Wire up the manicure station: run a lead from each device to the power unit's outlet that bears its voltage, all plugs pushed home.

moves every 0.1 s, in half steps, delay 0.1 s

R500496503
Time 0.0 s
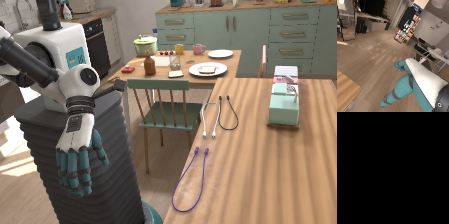C528 R450599372516597480486483402096t515488623i521606624m504606625r487607622l472604602e383505402

Rm500498500
Ri498500500m500481499r500489501l500498501
Ri496500500m500456485r500458494l502476507
Ri495500500m502446462r502437467l506446496
Rm502461457r503451448l507440468
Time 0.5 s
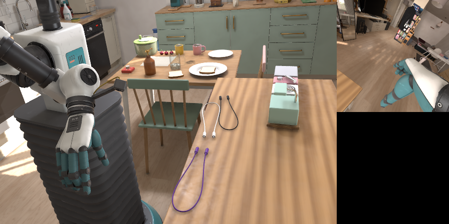C528 R450599372516597481486483402080t515488623i517606624m504560608r488560612l474575609e383505402

Ri498500500m502484470l505463455
Rl501490466
Rm500499494l500500486
Rt500501500i500499500m500500496r500501495l500501494
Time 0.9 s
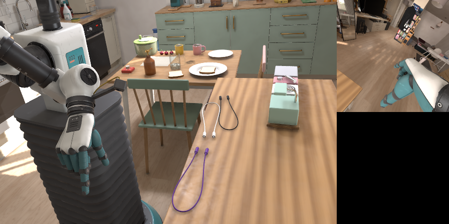C528 R450599372516597480486483402072t515488623i515605624m506544577r490539570l478538563e383505402

R508504494500494503500t500512501i500489501m500500497
R525514479502486507500t500515501i500487501
R543528469503474511500t500513498i500485494
R554538469505464515500t500511493i500486487
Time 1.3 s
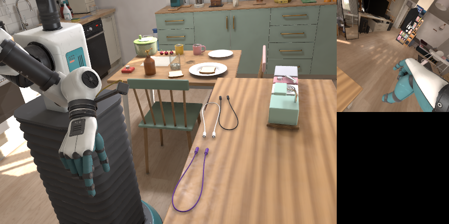C528 R454602368513598483496483401049t515503624i515590624m506544574r490540566l479539560e386507401

R559542478509452517500t501512484i501487484
R559540490512446517500t501510485i501490489
R551536501513444512500t500511490i501490495
R544530509513444507500t501511496i501491499
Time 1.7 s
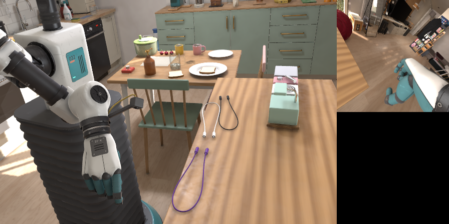C528 R466611365506600494531492405027t516517608i517574608m506544574r490540566l479539560e392512398

R533524515516448501500t501510499i501495500
R523518516518454495500t501509499i501495500
R513512518518462492500t499500500i500497499
R508508518515470492500t500504498i502489496m500500497r500500498l500501498
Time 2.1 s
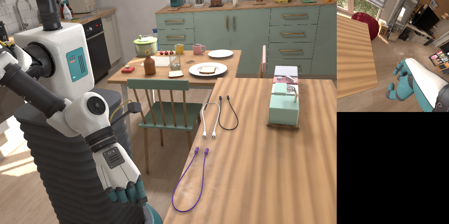C528 R471616368507600507559502419013t517528606i518566607m506544574r490540566l479539560e388517393

R503504517513478493500t501500500i500498500m501500500r500499500l500501500
R502504513510484493500t501502500m500500501r500500501
R502500510505490494500t500505498i500497499m500499500r500500499l501500500
R500498506t500501501i500501501m500500501r500501500l501499500
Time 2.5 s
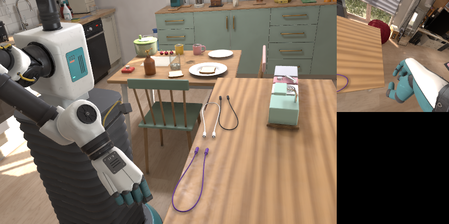C528 R472617370510598515569504427008t518530605i518562607m506543574r490540566l479540559e384521391

Rt500499501
Rr500500501
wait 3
R499496504
R497494506
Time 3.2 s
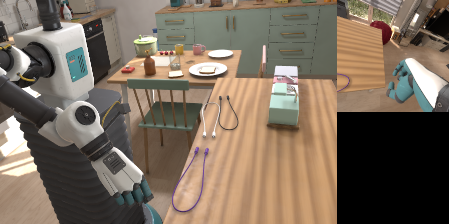C528 R472617370510598515569504428010t518529606i518564608m507544575r490540566l479539560e384521390

hold
hold
hold
hold
R502496507503498500500
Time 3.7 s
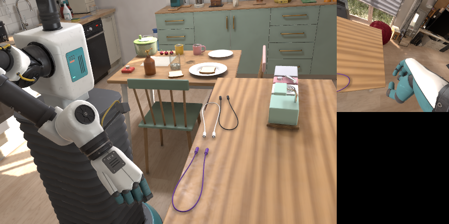C528 R471617371510598515569504428010t518529606i518564608m507544575r490540566l479539560e383521391

R508496518507494498500
R514494532513490493500
R520490549519484488500
R523486563525480485500
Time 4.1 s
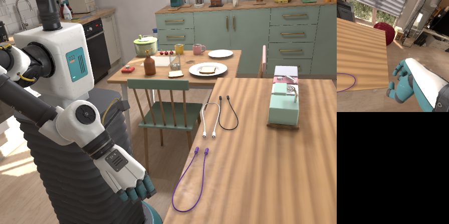C528 R474616376513596524574507433010t518529606i518564608m507544575r490540566l479539560e384521391

R525478573531474482500
R524472580535472481500
R521464586538470478500
R515460586536470479500
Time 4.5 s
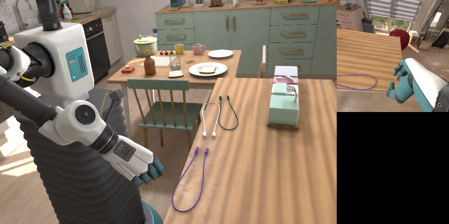C528 R479611392518586547586510449010t518529606i518564608m507544575r490540566l479539560e384521391

R509458580536472479500
R505456571533474482500
R500460561529478484500
R499466548522482488500
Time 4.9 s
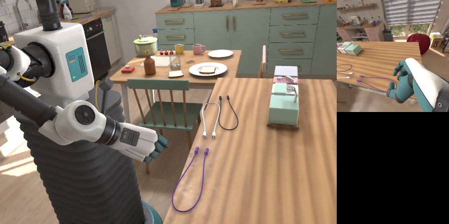C528 R480602406518572567594508467010t518529606i518564608m507544575r490540566l479539560e384521391

R498474534515488490500
R499484518508492494500
hold
hold
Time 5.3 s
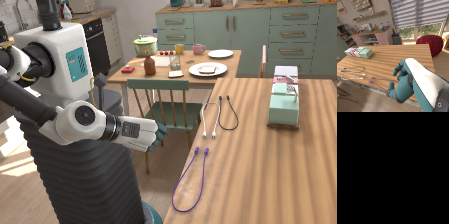C528 R480599411516566574596505474010t518529606i518564608m507544575r490540566l479539560e384521391

hold
B500500501
B500500505
B500499512
B500499519
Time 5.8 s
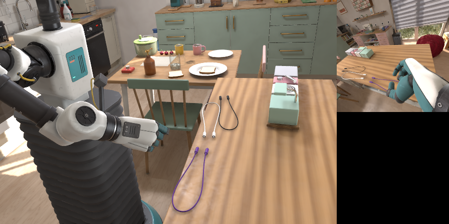C528 R481599411516566574597505475010t518529606i518564608m507544575r490540566l479539560e386521390

B500498525
B500498532
B499497539
B499497545
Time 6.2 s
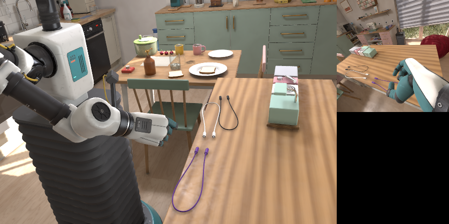C528 R488599418510566575598505482010t518529606i518564608m507544575r490540566l479539560e396521390

B500497551
B500497557
B500496561
B499496565
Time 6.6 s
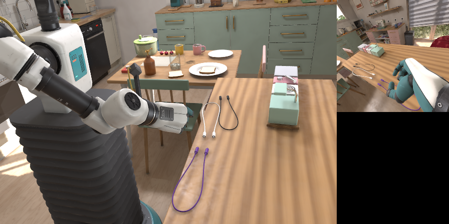C528 R499599432499566576600505497010t518529606i518564608m507544575r490540566l479539560e413521390

B500495571
B500495574
B500495579
B499495581
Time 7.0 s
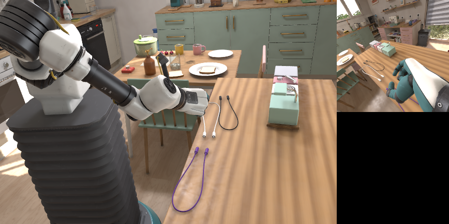C528 R511599453483566574598505518010t518529606i518564608m507544575r490540566l479539560e436521395

B499495585
B499495586
B500495587
B500494588
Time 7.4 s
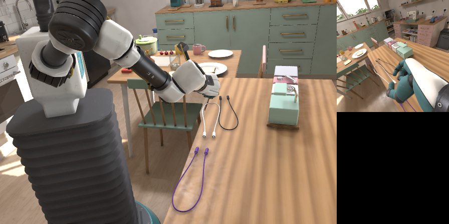C528 R519599482466566567591505541010t518529606i518564608m507544575r490540566l479539560e461521407

B500494589
B499494591
B499494590
B500494587
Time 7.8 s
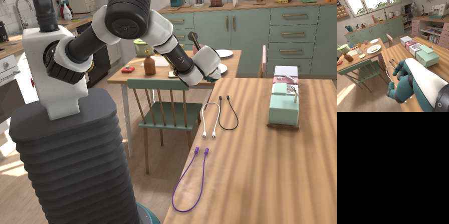C528 R520599513449566556577505563010t518529606i518564608m507544575r490540566l479539560e483521426

B500495586
B500495584
B499495580
B499495578
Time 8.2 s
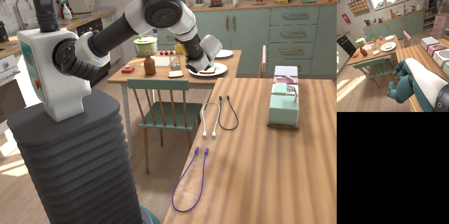C528 R514599542437566542560505580010t518529606i518564608m507544575r490540566l479539560e499521448

B499495574
B500495571
B500496566
B500497561
